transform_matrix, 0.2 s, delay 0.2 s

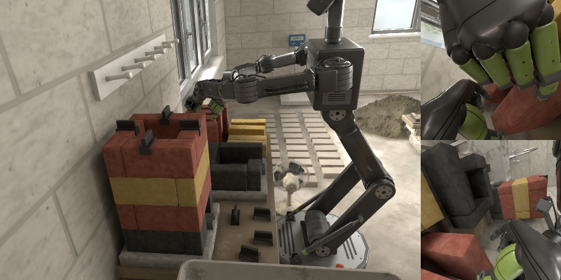R 542 -71 237, 59 10 -80, -15 99 1, 41, tips 15 8 125, 15 86 126, 6 44 75, -10 40 67, -21 39 60. L 647 -54 236, 46 6 -89, -15 99 0, 41, tips 15 -8 124, 15 -86 125, 6 -43 75, -10 -40 66, -22 -40 59. Base. Camera 318 1354 813, 15 -88 -44, -99 -14 -7
right matrix: -0.790 -0.153 0.594 0.542 -0.113 0.988 0.104 -0.071 -0.603 0.015 -0.797 0.237; gripper: 0.041; thumb: 0.015 0.008 0.125; index: 0.015 0.086 0.126; middle: 0.006 0.044 0.075; ring: -0.010 0.040 0.067; little: -0.021 0.039 0.060
left matrix: -0.876 -0.147 0.459 0.647 -0.132 0.989 0.064 -0.054 -0.464 -0.004 -0.886 0.236; gripper: 0.041; thumb: 0.015 -0.008 0.124; index: 0.015 -0.086 0.125; middle: 0.006 -0.043 0.075; ring: -0.010 -0.040 0.066; little: -0.022 -0.040 0.059
base: 0.000 0.000 0.000

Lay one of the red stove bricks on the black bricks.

right matrix: -0.790 -0.152 0.593 0.544 -0.113 0.988 0.103 -0.073 -0.602 0.014 -0.798 0.200; gripper: 0.042
left matrix: -0.877 -0.147 0.458 0.645 -0.132 0.989 0.065 -0.056 -0.463 -0.004 -0.886 0.200; gripper: 0.042; little: -0.021 -0.040 0.059
